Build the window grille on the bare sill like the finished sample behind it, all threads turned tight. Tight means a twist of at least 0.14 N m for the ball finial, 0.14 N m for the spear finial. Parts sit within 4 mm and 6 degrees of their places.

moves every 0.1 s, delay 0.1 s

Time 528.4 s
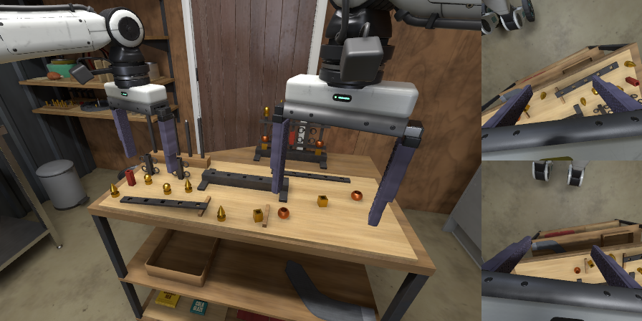C529 R529556316500600500413500550128e571501254 L446566363500600500413500550128e400506305 E530529

hold
R500497500 L500497500
R500490500e500491500 L500490500e500491500
R500482500e500482500 L500481500e500482500
R500476500e499477500 L500476500e500477500
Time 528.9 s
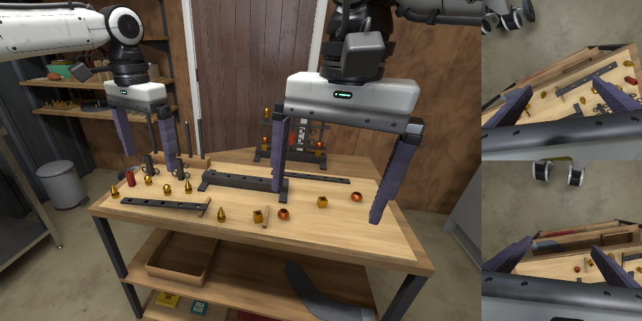C530 R529555316500600500413500550128e570501254 L446565363500600500413500550128e400506305 E530529

R500476500e499478500 L500476500e501477500
R500478500e500479500 L500478500e500478500
R500484500e502480500 L500484500e499481500
R500492500e502488500 L500493500e498489500
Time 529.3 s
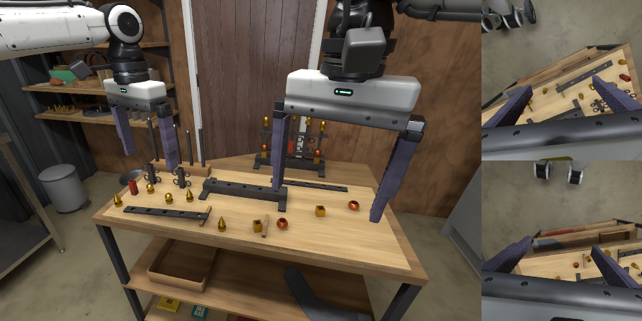C529 R529555316500600500413500550128e570502254 L446564363500600500413500550128e400507305 E530529

hold
hold
hold
hold
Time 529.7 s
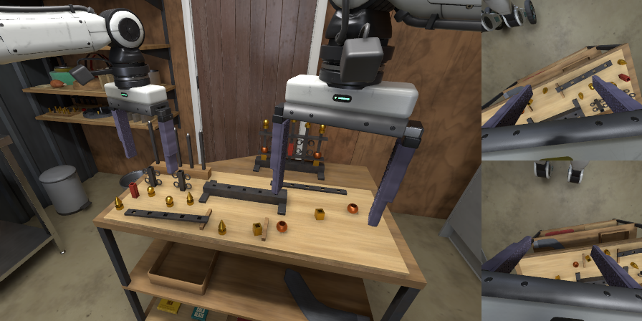C530 R529556316500600500413500550128e571501254 L446566363500600500413500550128e399506305 E530529

hold
B500500506
B500500516
B500500529
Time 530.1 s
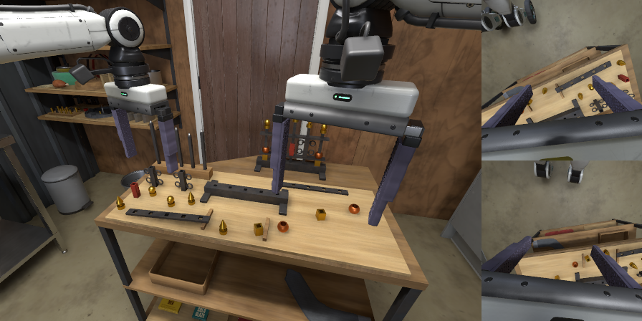C529 R529556316500600500413500550128e570501254 L446566363500600500413500550128e399506305 E530529

R498500500 L498500499 B500500540
B500500551
B500500560
L499500500 B500500567
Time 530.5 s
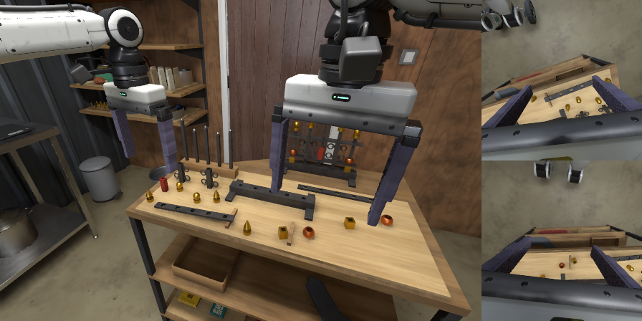C529 R528556316500600500413500550128e571501253 L446566363500600500413500550128e401507307 E530529

B500500572
L499500500 B500500575
B500500577
B500500576
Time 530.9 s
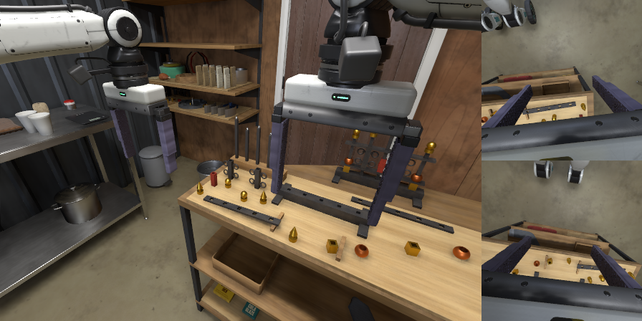C529 R528556316500600500413500550128e572501252 L446566363500600500413500550128e402507307 E530529

B500500572
R500500500 B500500567
B500500560
B500500552
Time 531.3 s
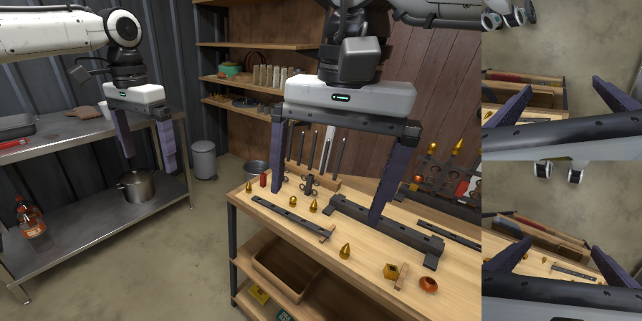C529 R528556316500600500413500550128e571501253 L446566363500600500413500550128e401507307 E530529

L501500500 B500500541
R501500500 B500500530
B500500518
L502499500 B502500507
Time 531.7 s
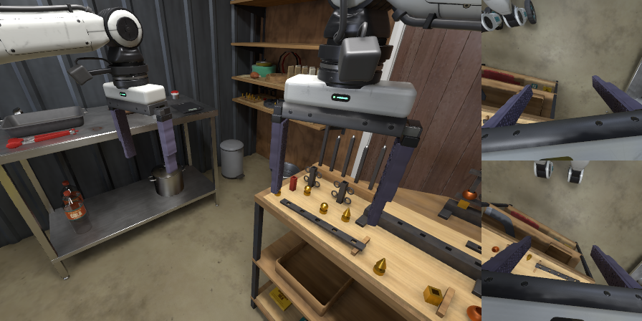C529 R528556316500600500413500550128e571501254 L446566363500600500413500550128e400507305 E530529

R501500500 B509500504
B522500508
B536500515
L501502503 B548501521
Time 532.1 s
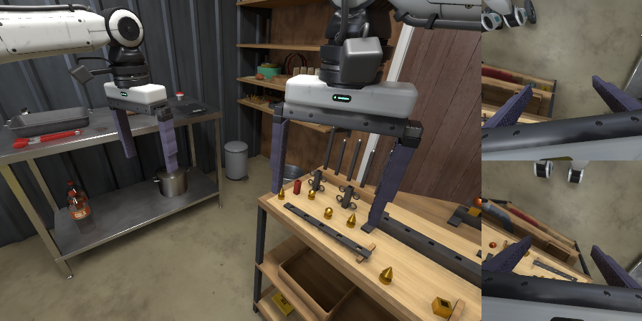C529 R529556316500600500413500550128e570501253 L446565363500600500413500550128e399507304 E530529

L500502502 B556502524
B560502526
B561501526
B558501526
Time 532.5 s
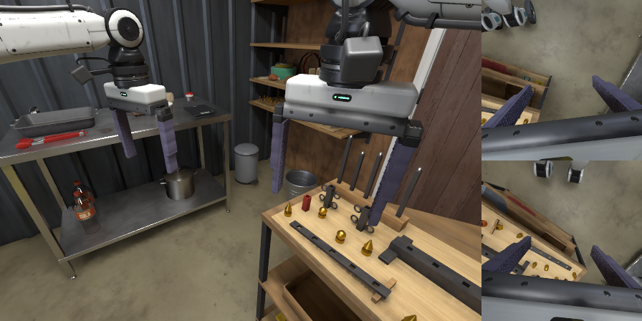C530 R529556316500600500413500550128e571501254 L446566363500600500413500550128e399506305 E530529

B552501523
B543501519
L500499499 B532501514
B518500508
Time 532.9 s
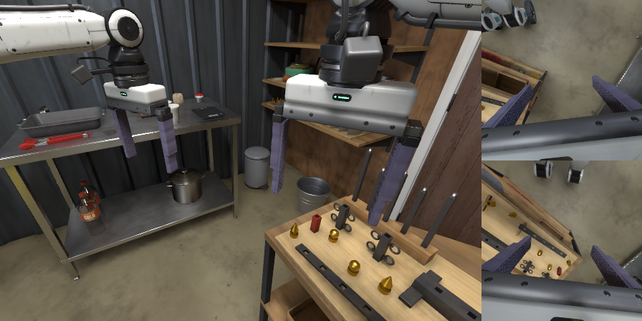C530 R529556316500600500413500550128e570501254 L446566363500600500413500550128e399506304 E530529

B507500500
B503500489
B506500476
R502501501 B512499462
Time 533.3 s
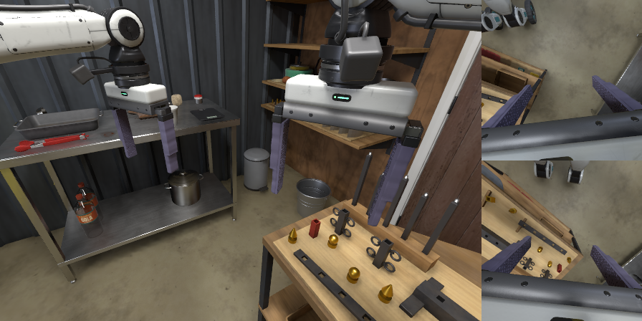C529 R529556316500600500413500550128e571501255 L446566363500600500413500550128e400506305 E530529

R503501501 L503501502 B518499450
B521499440
R501500500 B523499432
B525499428
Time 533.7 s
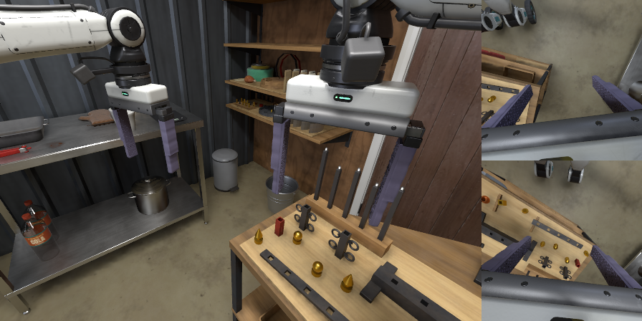C530 R529556316500600500413500550128e569501255 L447566363500600500413500550128e397506301 E530529

L501500500 B525498427
R501500500 B524498429
B522499433
B520499440
